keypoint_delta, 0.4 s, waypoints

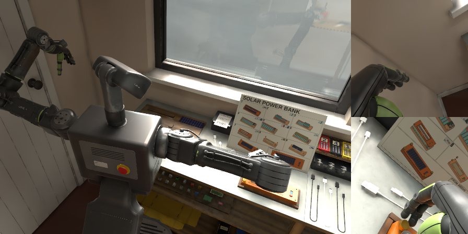R 376 958 818, 1 100 2, 35 -3 94, 12, tips 10 33 123, 24 63 125, 7 57 123, -10 43 56, -22 41 51. L -528 611 1158, 0 100 0, -24 0 -97, 96, tips 15 12 123, 21 -106 124, 4 -106 125, -13 -107 122, -28 -104 102. Base. Camera 1006, 2 62 79, 100 -3 0

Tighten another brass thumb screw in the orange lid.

R502500501506500502494500496t500500500i500500500m499501500r500500500l501499501 L500500500 B500500500
